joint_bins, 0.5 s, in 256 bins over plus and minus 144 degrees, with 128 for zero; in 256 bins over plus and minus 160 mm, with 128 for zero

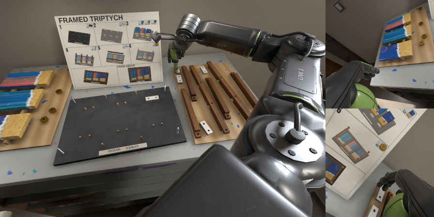R joints 86 80 -85 101 -120 70 -122, 491 -479 93, -1 1 -100, 85 -52 -1, 66, tips 15 6 124, 24 88 126, 6 87 125, -10 40 66, -22 39 59. L joints 91 69 -64 124 75 -90 52, 438 273 215, 1 0 -100, -100 0 -1, 96, tips 15 12 123, 21 -106 124, 4 -106 125, -13 -107 122, -28 -104 102. Torso joints 377. Base. Head -41 50. Camera 79 -52 492, 48 -43 -77, -66 -75 0

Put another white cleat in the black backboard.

129 124 125 113 132 120 119 176 128 128 128 128 128 128 128 128 128 128 128 128 128 128 128 128 128 128 128 128 128 128 255 128 128 128 128 128 128 128 128 128 128 128 128 128 128 128 128 128 128 128 128 128
